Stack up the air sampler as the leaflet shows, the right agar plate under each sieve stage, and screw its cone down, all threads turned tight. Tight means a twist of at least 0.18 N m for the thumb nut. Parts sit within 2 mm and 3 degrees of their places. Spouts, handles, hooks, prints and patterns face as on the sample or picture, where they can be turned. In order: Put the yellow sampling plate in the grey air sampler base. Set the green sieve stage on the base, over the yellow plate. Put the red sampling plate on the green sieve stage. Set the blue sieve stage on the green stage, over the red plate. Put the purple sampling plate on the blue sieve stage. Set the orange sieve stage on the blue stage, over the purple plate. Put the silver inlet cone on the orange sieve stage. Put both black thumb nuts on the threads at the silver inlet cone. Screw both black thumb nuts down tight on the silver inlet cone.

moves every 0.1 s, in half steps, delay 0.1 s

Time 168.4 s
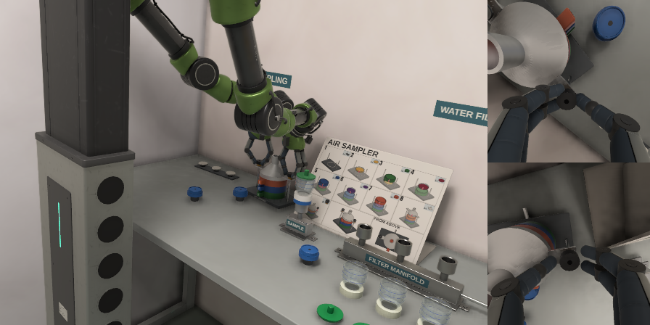C518 R551609593504600495563494423032t500475645i512524646m488524647e512543510 L524610622506600500400506505014t500516644i512486646m488484646e465528580

hold
R497498497t500508500i500492500m500494499
R495498496t500511500i500489500
Rt500505500m500494500
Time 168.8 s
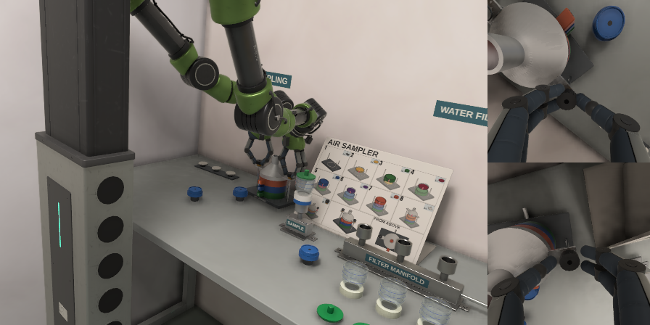C518 R551609593504600495563494423030t500476645i512523646m488523647e512543510 L524610622506600500400506506014t500516644i512486646m488484646e465528580

Rt500500499i500495500m500495500
Rt500499499i500500499m500495500
R495500496500506500500t500508497i500495498m500496498
R496498499500532500500t500521492i500486494m500489495
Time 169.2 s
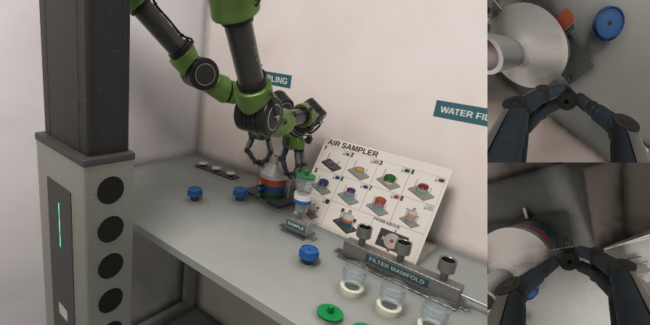C518 R551609593504600495563494422020t500480645i512517647m488516647e512544510 L524610622506600500400506506014t500516644i512486646m488484646e465528580

R496498499500560500500t500526489i500481493m500485493
R498498499500584500500t500526487i500479491m500483492
R497498497500594500500t500528486i500477490m500480491
R498496499502600501500t500530484i500475489m500477490
